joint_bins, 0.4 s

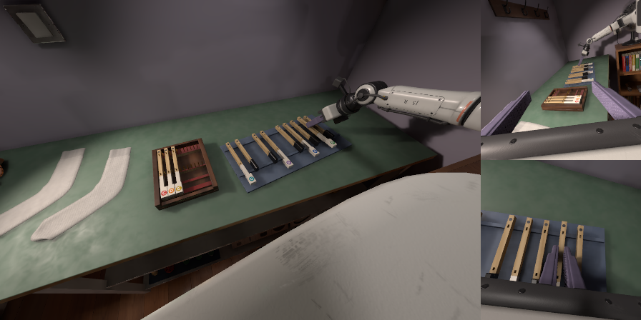R joints 69 87 -86 84 -86 39 -5, 518 -585 50, 57 0 -82, 0 -100 0, 11. L joints 5 51 26 92 -49 92 -72, 420 336 261, 30 -95 -12, -95 -28 -13, 128. Torso joints 334. Base. Head -27 50. Camera 139 -35 498, 57 -29 -77, -45 -89 0

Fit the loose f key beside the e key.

142 134 147 155 106 161 159 0 128 128 128 128 128 128 128 255 128 128 128 128 128 128
